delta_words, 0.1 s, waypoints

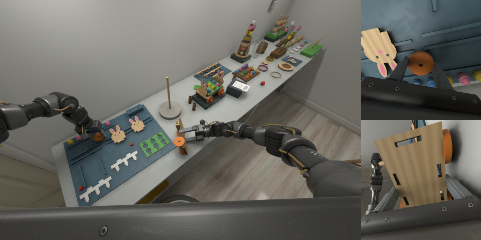R 13 678 380, -98 17 -11, 17 98 2, 99. L -482 693 389, 1 100 1, -98 1 -20, 55. Base. Camera 749, 0 81 59, 100 0 0

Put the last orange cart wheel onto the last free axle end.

R right 0 tipaway 0 close 10 L right 62 up 20 away 7 tipaway 2 cw 13 tipright 1 close 9 B500500500
